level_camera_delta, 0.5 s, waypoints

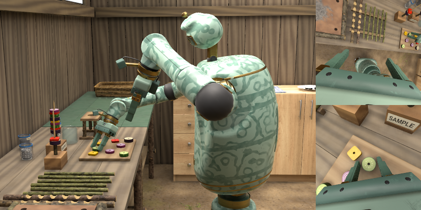R -285 552 1814, -45 81 -38, -64 0 77, 49. L -78 260 1256, -35 90 26, 16 -21 96, 110. Base. Camera 586, 0 19 98, 100 1 0

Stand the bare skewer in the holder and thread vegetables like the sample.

R500500499500500500490 L500500500 B500500500
